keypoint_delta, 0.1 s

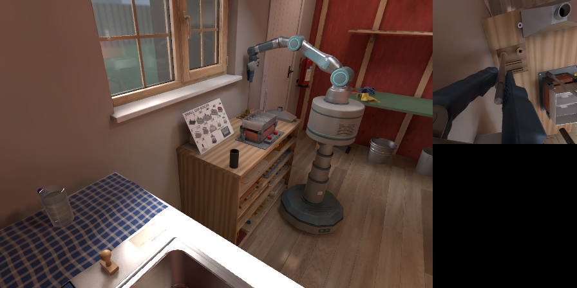R 310 497 2093, 0 100 0, 39 0 -92, 15. Base. Camera 822, 0 48 88, 100 -1 0

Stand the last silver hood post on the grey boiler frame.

R500491501507500486495500513 B500500500
